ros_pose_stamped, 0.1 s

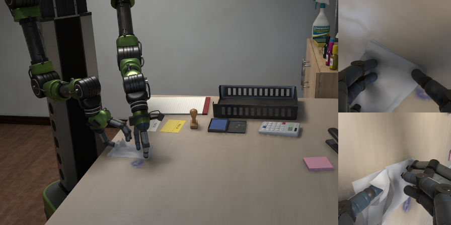R 592 -77 32, 52 52 -67, 44 51 74, 29, tips 0 -25 145, 12 22 147, -12 21 146. L 674 -40 17, -1 0 -100, 96 -28 -1, 52, tips 0 35 145, 12 -34 147, -12 -34 147. Camera 1964 -700 714, -80 48 -36, 53 84 -6
right_pose: {position: {x: 0.5923, y: -0.0767, z: 0.0319}, orientation: {x: 0.328, y: 0.854, z: 0.368, w: 0.164}}
right_gripper: {position: 0.0290}
right_thumb: {thumb_x: 0.0000, thumb_y: -0.0248, thumb_z: 0.1455}
right_index: {index_x: 0.0115, index_y: 0.0215, index_z: 0.1469}
right_middle: {middle_x: -0.0115, middle_y: 0.0211, middle_z: 0.1464}
left_pose: {position: {x: 0.6740, y: -0.0400, z: 0.0171}, orientation: {x: -0.800, y: -0.600, z: 0.004, w: 0.002}}
left_gripper: {position: 0.0516}
left_thumb: {thumb_x: 0.0000, thumb_y: 0.0347, thumb_z: 0.1452}
left_index: {index_x: 0.0115, index_y: -0.0342, index_z: 0.1467}
left_middle: {middle_x: -0.0115, middle_y: -0.0337, middle_z: 0.1466}

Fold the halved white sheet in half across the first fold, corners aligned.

right_pose: {position: {x: 0.5932, y: -0.0769, z: 0.0310}, orientation: {x: 0.328, y: 0.855, z: 0.368, w: 0.164}}
right_gripper: {position: 0.0276}
right_thumb: {thumb_x: 0.0000, thumb_y: -0.0231, thumb_z: 0.1462}
right_index: {index_x: 0.0115, index_y: 0.0216, index_z: 0.1470}
right_middle: {middle_x: -0.0115, middle_y: 0.0213, middle_z: 0.1463}
left_pose: {position: {x: 0.6728, y: -0.0392, z: 0.0053}, orientation: {x: -0.799, y: -0.601, z: 0.004, w: 0.002}}
left_gripper: {position: 0.0564}
left_thumb: {thumb_x: 0.0000, thumb_y: 0.0408, thumb_z: 0.1472}
left_index: {index_x: 0.0115, index_y: -0.0319, index_z: 0.1475}
left_middle: {middle_x: -0.0115, middle_y: -0.0345, middle_z: 0.1472}
